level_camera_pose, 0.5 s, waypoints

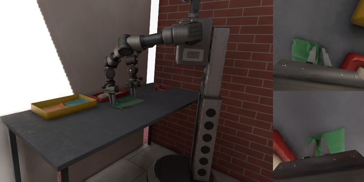R -3 423 1491, 9 99 -11, 78 -14 -61, 17. L -152 425 1301, 13 99 -6, -78 14 61, 17. Base. Camera 448, 1 25 97, 100 -4 0
R499606623509599489578486439017 L462606575513599494422514561017 B500500500

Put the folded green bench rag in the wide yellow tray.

R495597625503600494582494443024 L461598578507600500418506558024
